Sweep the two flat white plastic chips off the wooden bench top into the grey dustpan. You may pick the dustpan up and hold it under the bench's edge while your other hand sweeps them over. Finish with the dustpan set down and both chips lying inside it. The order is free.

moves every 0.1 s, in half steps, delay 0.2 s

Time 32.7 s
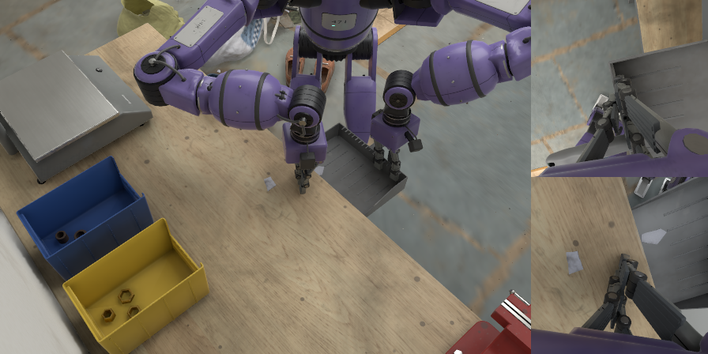C554 R511760440495600500599505510000e434702465 L565775457501599489422494437003e635668455

R575508508e557510466
R575508508e557510469
R572508508e556510472
R544506503
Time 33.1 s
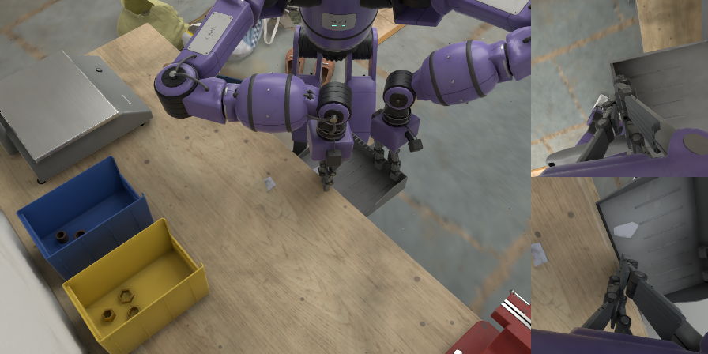C554 R526760441496600500599504510000e446704458 L565774457501599488422494437003e635668455

hold
R498500501
hold
hold
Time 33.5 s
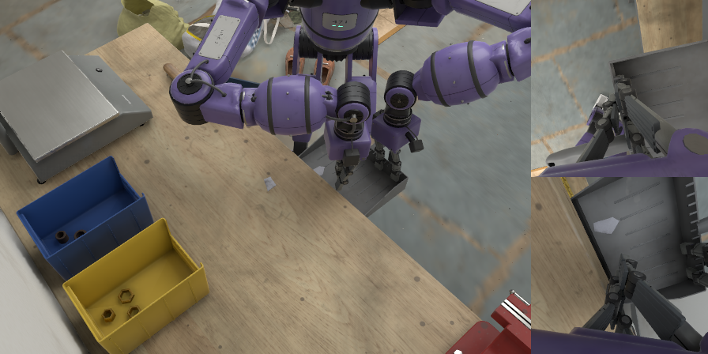C554 R532761442496600499599504510000e451705456 L565774457501599489422494437003e635668455

hold
hold
hold
hold
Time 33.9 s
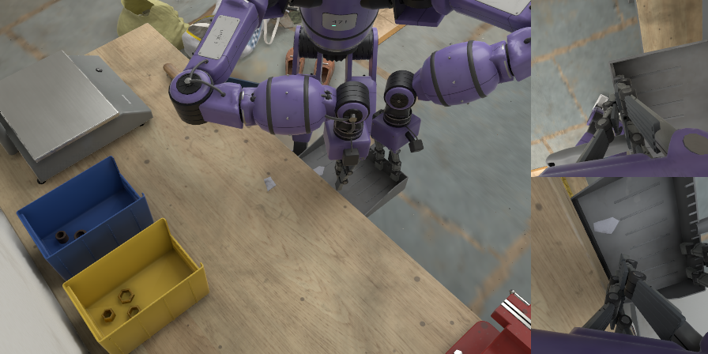C554 R532761442497600499599503510000e451705456 L565775457501599489422494437003e635668455

hold
hold
hold
hold
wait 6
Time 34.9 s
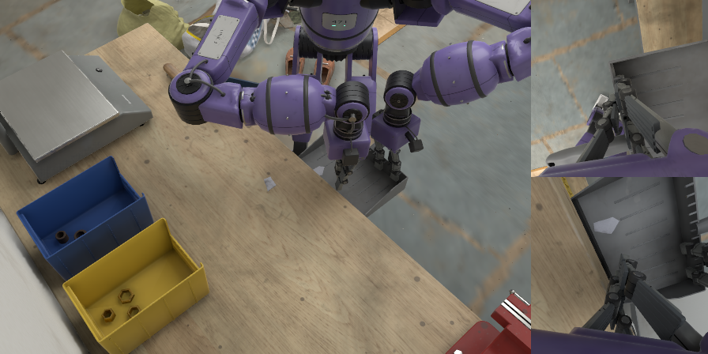C554 R532761442497600499599503510000e451705456 L565775457501599489422494437003e635668455

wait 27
R497490500
R490478500
R468472496
R444474494500500497500
R419484494
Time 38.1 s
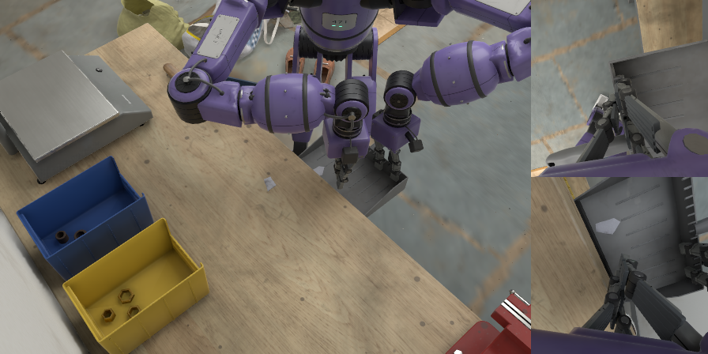C554 R530758442497600500599503510000e448702457 L565775457501599489422494437003e635668455

R401492492500498497500
R394498492500496497500
R393498491500498497500
R393498491500498497500
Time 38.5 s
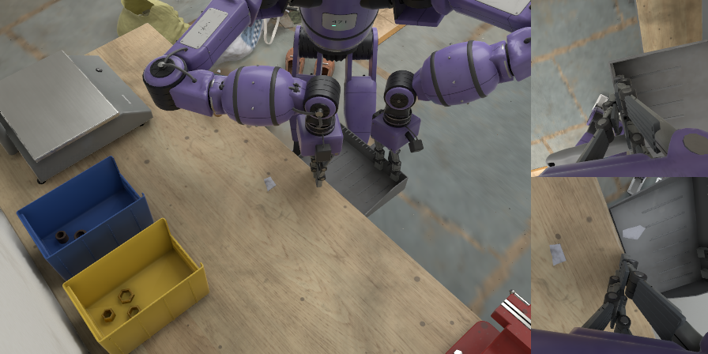C554 R514755440499600500599501511000e434700465 L565775457501599489422494437003e635668455

R395500491500498497500e432470573
R408508492502498499500e448474562
R425516495502498499500
R449520494
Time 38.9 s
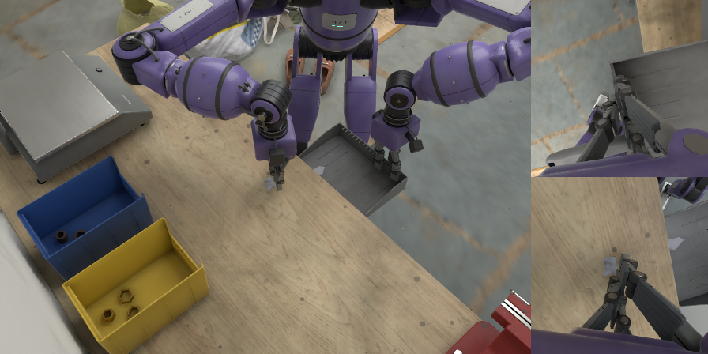C554 R488755438502600500599498513000e414694485 L565775457501599489422494437003e635668455

R473520497
R489512498
R497504500
hold
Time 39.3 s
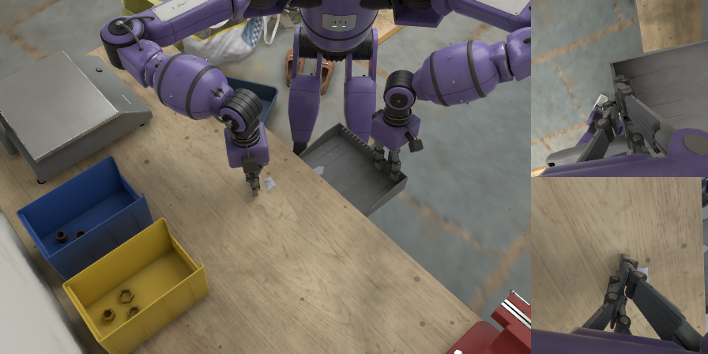C554 R478759437502600501599498514000e411694490 L565775457501599489422494437003e635668455

R501500502
hold
hold
R500506500
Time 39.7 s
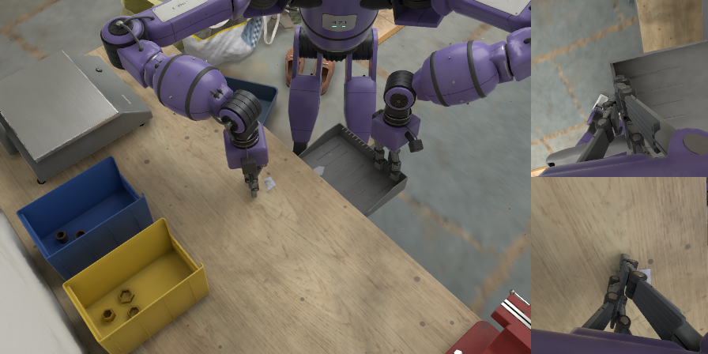C554 R478759437502600500599498514000e411694490 L565775457501599489422494437003e635668455

R500512500
R508510501
R522506504
R541506505
R553506506
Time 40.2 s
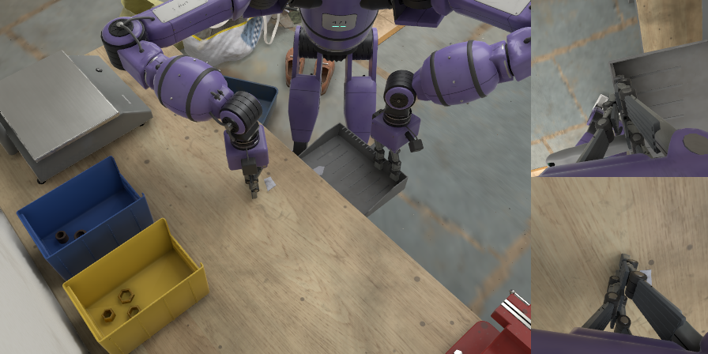C554 R479760437502600500599498514000e412695488 L565774457501599488422494437003e635668455

R560508509
R563508509
R560506509
R560508509
